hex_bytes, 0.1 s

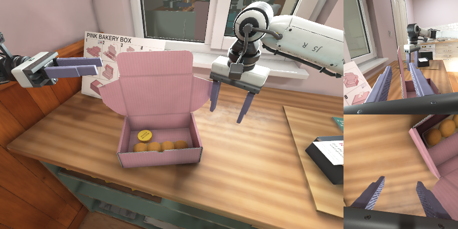R 174 324 380, 4 99 9, -81 -2 59, 79. L -213 183 412, 100 0 9, 9 -2 -100, 44. Base. Camera 455, 0 66 75, 100 0 0

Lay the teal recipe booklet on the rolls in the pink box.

70372C8087EC8699B761D800800800800800800A7A800800800
